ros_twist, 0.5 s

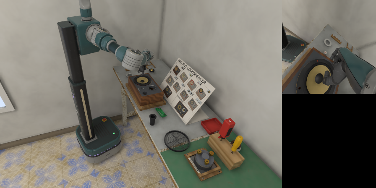R 330 -246 123, -3 -12 -99, 23 96 -13, 27, tips 16 18 106, 16 77 107, 6 43 74, -10 40 66, -21 39 60. Base. Camera -392 -1242 898, 47 63 -62, 82 -57 3

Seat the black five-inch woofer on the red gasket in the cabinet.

twist: {linear: {x: 0.005, y: -0.009, z: -0.039}, angular: {x: 0.00, y: 0.00, z: 0.00}}
gripper: {position: 0.027}
thumb: {thumb_x: 0.000, thumb_y: 0.000, thumb_z: 0.000}
index: {index_x: 0.000, index_y: 0.000, index_z: 0.000}
middle: {middle_x: 0.000, middle_y: 0.000, middle_z: 0.000}
ring: {ring_x: 0.000, ring_y: 0.000, ring_z: 0.000}
little: {little_x: 0.000, little_y: 0.000, little_z: 0.000}
cmd_vel: {linear: {x: 0.000, y: 0.000}, angular: {z: 0.000}}
